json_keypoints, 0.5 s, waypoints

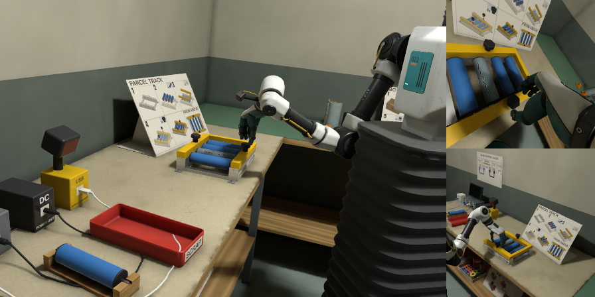R 434 -322 114, 0 0 -100, 15 -99 0, 47, tips 15 16 124, 21 78 125, 4 78 125, -12 79 122, -27 80 109. Base. Camera 835 902 479, -24 -92 -30, -97 22 10
{"arm": {"points": [434.2, -322.4, 234.4, 428.9, -289.2, 114.5, 439.0, -355.4, 114.4], "thumb": [15.2, 16.0, 124.0], "index": [21.0, 78.0, 125.3], "middle": [4.0, 77.9, 124.8], "ring": [-12.4, 78.9, 121.7], "little": [-27.2, 80.2, 109.2]}, "base": [0.0, 0.0, 0.000]}

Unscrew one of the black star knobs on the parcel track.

{"arm": {"points": [433.0, -320.1, 214.4, 425.3, -296.3, 94.5, 439.7, -343.4, 94.3], "thumb": [16.2, 34.0, 122.1], "index": [21.0, 66.8, 124.4], "middle": [4.0, 70.4, 124.9], "ring": [-12.5, 68.6, 121.8], "little": [-27.3, 70.8, 109.3]}, "base": [-0.3, -0.1, 0.000]}
